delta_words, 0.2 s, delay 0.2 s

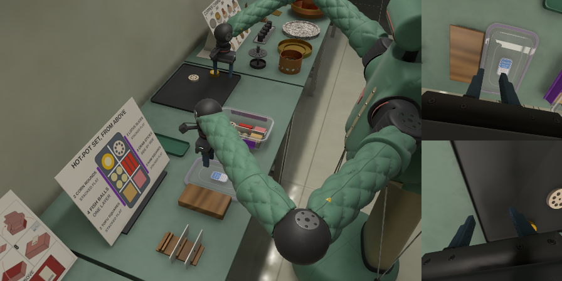R 56 949 1544, 0 100 -1, -92 0 39, 67. L -11 902 903, 0 100 1, 39 0 92, 30. Base. Camera 1863, 0 67 74, 100 0 0

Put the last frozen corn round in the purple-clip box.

R left 30 down 8 away 94 tipaway 0 L right 0 B500500500
